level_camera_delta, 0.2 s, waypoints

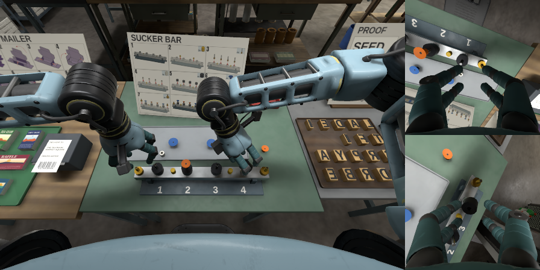R 115 432 191, 42 89 -19, 45 -39 -81, 38, tips 19 -27 131, 19 28 131, -19 27 131, -19 -27 131. L -167 398 186, -1 100 0, -95 0 -32, 32, tips 18 24 131, 19 -24 131, -19 -25 131, -19 24 131. Base. Head 0 57. Camera 561, 0 84 54, 100 0 0

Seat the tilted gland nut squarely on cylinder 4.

R498504501476461499498t500500500i500499500m500500500r500501500 L500500500500500500501t501501500i500500500m500501500r500500500 B500500500 E499500
